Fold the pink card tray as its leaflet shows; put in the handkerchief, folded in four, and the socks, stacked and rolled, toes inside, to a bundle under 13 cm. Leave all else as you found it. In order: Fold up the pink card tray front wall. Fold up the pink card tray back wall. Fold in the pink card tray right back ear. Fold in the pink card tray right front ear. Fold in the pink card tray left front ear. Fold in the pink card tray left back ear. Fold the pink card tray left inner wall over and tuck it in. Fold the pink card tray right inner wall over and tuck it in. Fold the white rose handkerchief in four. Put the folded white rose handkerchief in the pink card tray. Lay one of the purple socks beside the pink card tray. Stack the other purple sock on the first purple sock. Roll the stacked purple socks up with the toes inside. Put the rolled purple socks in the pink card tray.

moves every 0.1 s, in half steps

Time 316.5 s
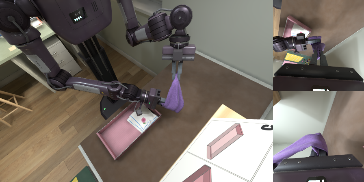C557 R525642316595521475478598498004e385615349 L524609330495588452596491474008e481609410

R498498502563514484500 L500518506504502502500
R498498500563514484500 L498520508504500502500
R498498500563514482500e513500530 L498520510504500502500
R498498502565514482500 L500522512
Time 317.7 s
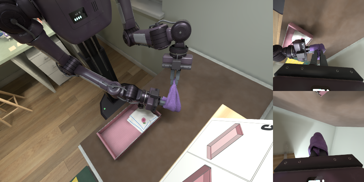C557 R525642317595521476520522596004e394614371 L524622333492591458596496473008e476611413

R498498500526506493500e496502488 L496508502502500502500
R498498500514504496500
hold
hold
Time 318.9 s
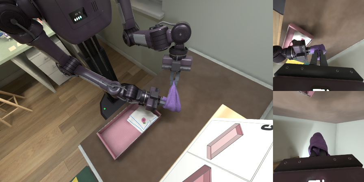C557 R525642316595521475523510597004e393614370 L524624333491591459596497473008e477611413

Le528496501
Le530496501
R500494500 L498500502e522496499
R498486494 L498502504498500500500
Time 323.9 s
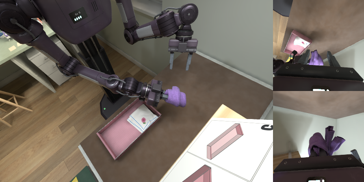C557 R528627316595521475523509597004e394614369 L532619351491589455597497475060e478613420

hold
hold
hold
hold
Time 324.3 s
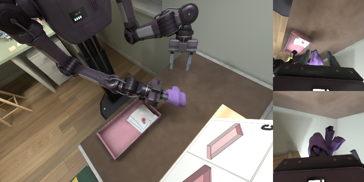C557 R528627316595521475523509597004e394614369 L532618351491589455597497475060e478613420

R490500498500502500500
R482500491500502502500e500500512
R474502487500504502500
R470502485500506504500
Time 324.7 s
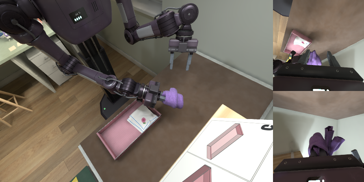C557 R524627314594522473525510596004e392614371 L532618351491589455597497475060e478613420

R463506481500508506500e489498516
R459508479500508504500e487496518
R453510476500508506500
R447510472500508508500
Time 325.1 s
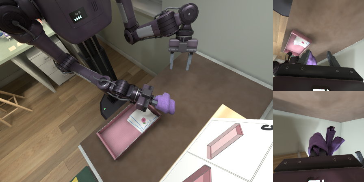C557 R514629309591527468531511595004e388614374 L532618351491589455597497475060e478613420

R445512472500510508500
R447512474500510508500
R447514474500510508500e489494524
R445514474500510508500e495494530
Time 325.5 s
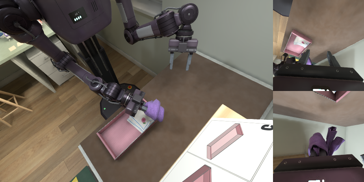C557 R502633303586532461537514592004e383613378 L532618350491589455597497475060e478613420

R447516476500510508500
R447516474500510508500
R445516474500510510500
R445518476500510510500
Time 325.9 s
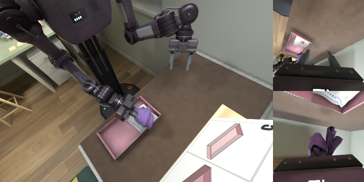C557 R490637297580539455542517589004e379612382 L532618350491589455597497475060e478613420

R445518478498508510500
R445518478498508510500
R445518478498508510500
R445520478498508512500e476496497
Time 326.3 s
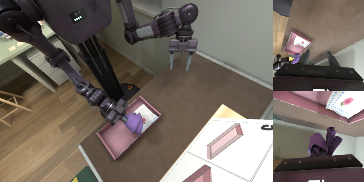C557 R478641292574544450546522586004e374611384 L532618351491589455597497475060e478613420

R447520480500508512500e484494503
R445522480500508512500e505492520
R447524482498506512500e505494520
R449524482498506512500
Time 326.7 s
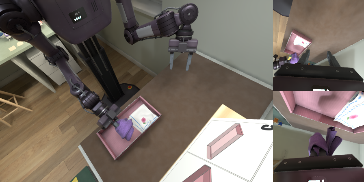C557 R466646287567550445548527584004e372609386 L532618351491589455597497475060e478613420

R449528482500506512500
R451534480500506512500
R457540483500506512500
R462542485500506512500
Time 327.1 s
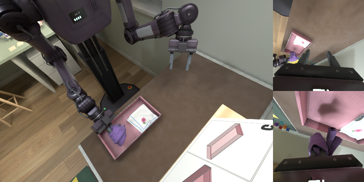C557 R456655283560556443549532581004e370609386 L532618350491589455597497475060e478613420

R470542489502504510500
R478540491502502506500
R484536493500502504500
R488530496500502504500e496504488
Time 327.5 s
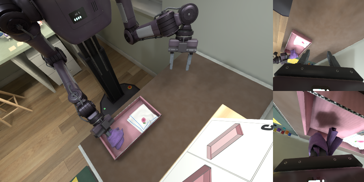C557 R452663281556559442548533581004e370609384 L532618350491589455597497475060e478613420

R492524500
R494518500
R496510500500500502500
hold
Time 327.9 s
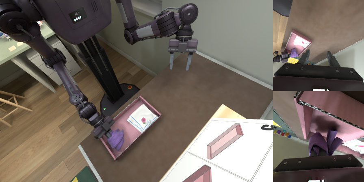C557 R451667281555560442548534581004e369610383 L532618350491589455597497475060e478613420

hold
hold
R500502502
R500508504
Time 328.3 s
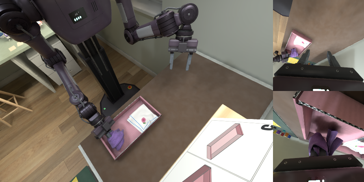C557 R451668281555560442548534581004e369610383 L532618350491589455597497475060e478613420

R502510506
R506512506
R510514508
R512514512502500502500
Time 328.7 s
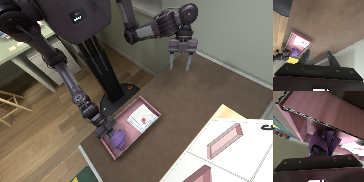C557 R453671282555561442548534581004e370610383 L532618350491589455597497475060e478613420

R511512516
R513510518
R513508518502502502500
R513506516
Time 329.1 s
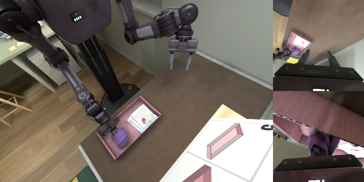C557 R456673286554562443548533581004e373610384 L532618350491589455597497475060e478613420

R515506519
R515506519500500500500
R513502516
R512500512502500502500
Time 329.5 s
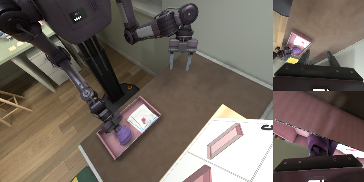C557 R459675289553563443547533582004e375610386 L532618350491589455597497475060e478613420

R508502510
R506500508
hold
R500498502
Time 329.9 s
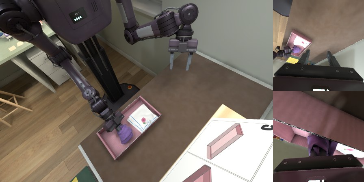C557 R461675291553564444547533582004e376610387 L532618350491589455597497475060e478613420

hold
hold
R498500502500500500510
R498500502500500500509
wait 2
R498496502
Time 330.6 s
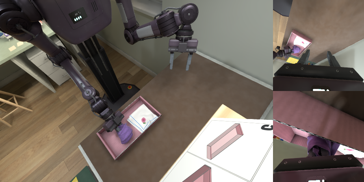C557 R461675291553564444547533582014e376610387 L532618350491589455597497475060e478613420

R496494504
R494492508
R492490510
R492488510e488496504
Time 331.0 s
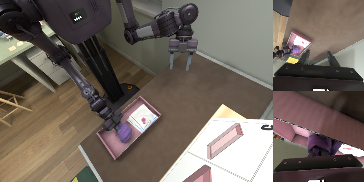C557 R459674292553564444547533582013e375609388 L532618350491589455597497475060e478613420

R492488510
R490488510
R490488510
R490488510
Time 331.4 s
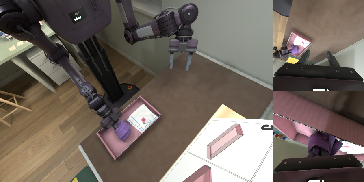C557 R458671294553564444547533582013e372608390 L532618350491589455597497475060e478613420

R490490512
R492490508
R494494506
R496496504
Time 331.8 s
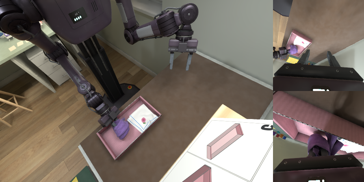C557 R456669296553564444547533582013e371606392 L532618351491589455597497475060e478613420

hold
hold
hold
R498498498502502502500
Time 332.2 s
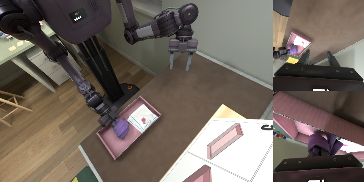C557 R456669296552564444547533582013e371606392 L532618350491589455597497475060e478613420

R498498494504502508500
R498496490504504512500e505510480
R496496488506506514500e507512476
R494496486509506518500e521514479
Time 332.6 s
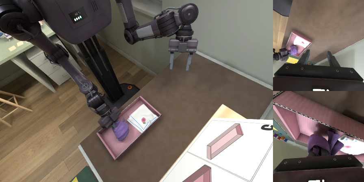C557 R455669293544571445547534582013e372608389 L532618350491589455597497475060e478613420

R495496484511508520503e531516475
R497496484511508520503e533516467
R497498484513508520500e533518459
R497500484515508521500e532518451
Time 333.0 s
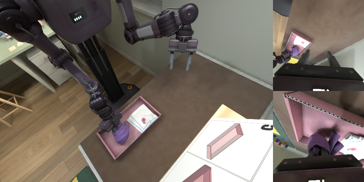C557 R455668289529582451546533582014e378611383 L532618351491589455597497475060e478613420

R499500484515508519500e530518441
R499500484515508519500
R497498484517506519500
R496498486516506515500
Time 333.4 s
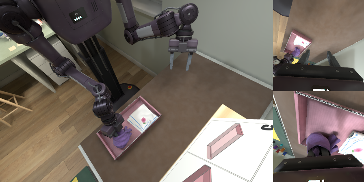C557 R455668285514591460546529584016e384615369 L532618350491589455597497475060e478613420

R498498488514506510500
R498500492512504508500
R498498494510502506500
R500496498
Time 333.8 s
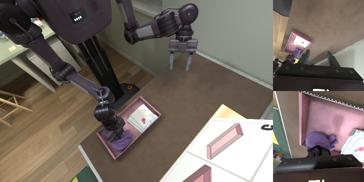C557 R455668283508594468547525585016e387615360 L532618350491589455597497475060e478613420

R500492502502500502500
R498486506
R498482506
R498482508
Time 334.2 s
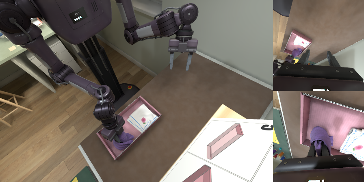C557 R455666284507594468547525585016e386615357 L532618350491589455597497475060e478613420

R496484506
R498488504
R498492504
hold
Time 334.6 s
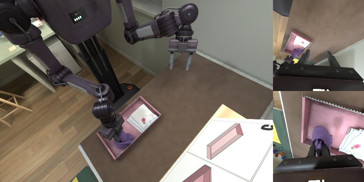C557 R454664285507594468547525585016e384615355 L532618350491589455597497475060e478613420

hold
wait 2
R500494502
R500490504500500500508
R498490504
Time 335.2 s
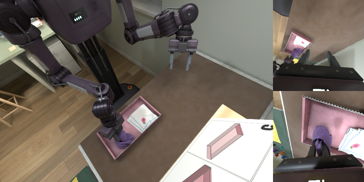C557 R454663285507595468547525585016e384615354 L532618350491589455597497475060e478613420

R496490504500500500517
hold
R498496500500500500527
R496496496
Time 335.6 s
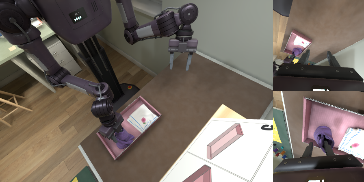C557 R454661285507595468547525585043e383615353 L532618350491589455597497475060e478613420

R494496494500500500514
R494496494
R494496494500500500504
R494496492
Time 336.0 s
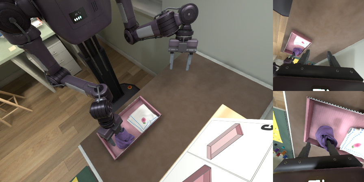C557 R453661283507595468547525585056e383615353 L532618350491589455597497475060e478613420

R494496492
R494496494
R494496494
R496496496
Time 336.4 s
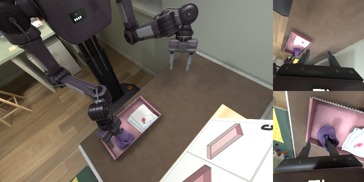C557 R452660282507595468547525585056e383615353 L532618350491589455597497475060e478613420

hold
hold
R498502500500500500494
R500504500500500500484
R500506502
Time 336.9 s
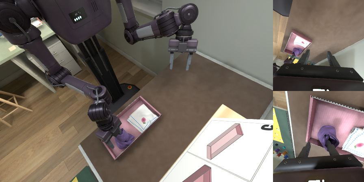C557 R452661281507595469547525585056e384615353 L532618350491589455597497475060e478613420

R500508500498500500474
R502508502
R502506506500500498485
R502504508
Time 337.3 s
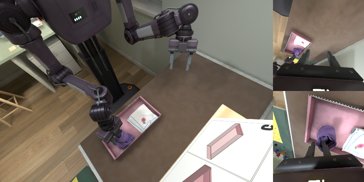C557 R452663282508594468547525585020e385615356 L532618350491589455597497475060e478613420

R504502508500500500480
R506502510
R504502510
R504502510
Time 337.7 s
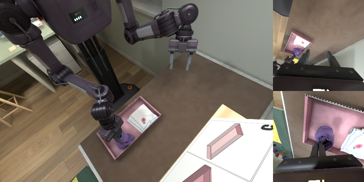C557 R453664283508594468547525585003e385615356 L532618350491589455597497475060e478613420

R504502510
R504500510
R502500508
hold
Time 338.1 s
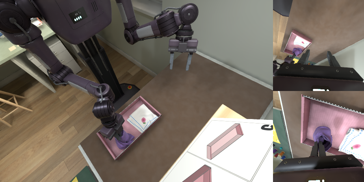C557 R454664285508594468547525585003e385615356 L532618350491589455597497475060e478613420

R500500502
hold
hold
R498498502500500500517
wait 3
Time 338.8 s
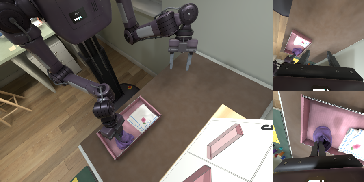C557 R455664285508595468547525585010e385615356 L532618350491589455597497475060e478613420

hold
hold
hold
R500502502
R502506502
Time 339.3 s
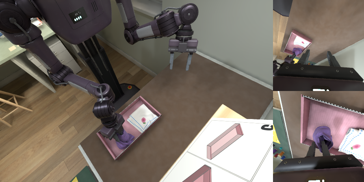C557 R455665285508595468547525585020e385615356 L532618350491589455597497475060e478613420

R502512500
R502516500
R502516498e510500508
R502516496
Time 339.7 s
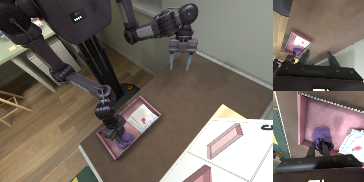C557 R455668285507595468547525585020e387615358 L532618350491589455597497475060e478613420

R500516494
R500516496
R500512498
R500508498
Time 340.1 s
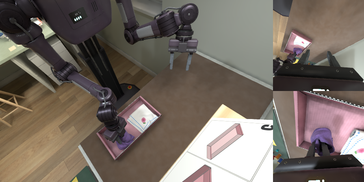C557 R456672284508595468547525585020e389615361 L532618350491589455597497475060e478613420

R498506498
R498504498
hold
hold
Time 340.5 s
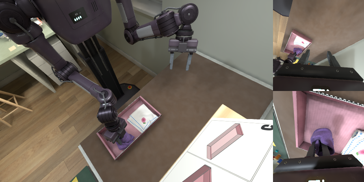C557 R456673283508595468547525585020e390615361 L532618350491589455597497475060e478613420

R500498502500500500490
R500498502500500500490
R498498502498500500490
hold
R498498500500500500495
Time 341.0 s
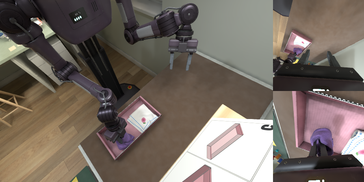C557 R456673283507594468547525585005e390615361 L532618350491589455597497475060e478613420

R498498500500500500495
hold
R500500502
hold
R500498502500500500490
